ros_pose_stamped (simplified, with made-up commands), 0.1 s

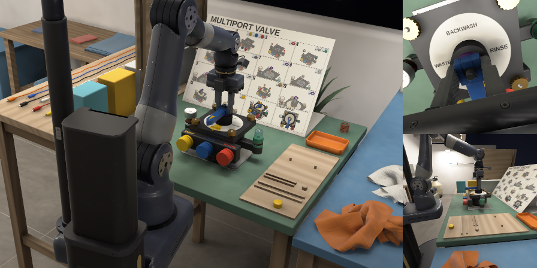R 481 -84 154, 2 -3 -100, -21 -98 2, 31. Base. Camera -966 -470 870, 84 27 -48, 32 -95 4
pose: {position: {x: 0.4811, y: -0.0836, z: 0.1544}, orientation: {x: 0.994, y: -0.105, z: 0.013, w: 0.013}}
gripper: {position: 0.0310}
base: {forward: 0.0000, left: 0.0000, turn_left: 0.000}

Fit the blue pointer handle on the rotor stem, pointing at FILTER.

pose: {position: {x: 0.4810, y: -0.0836, z: 0.1529}, orientation: {x: 0.994, y: -0.105, z: 0.013, w: 0.013}}
gripper: {position: 0.0258}
base: {forward: -0.0001, left: 0.0001, turn_left: 0.000}
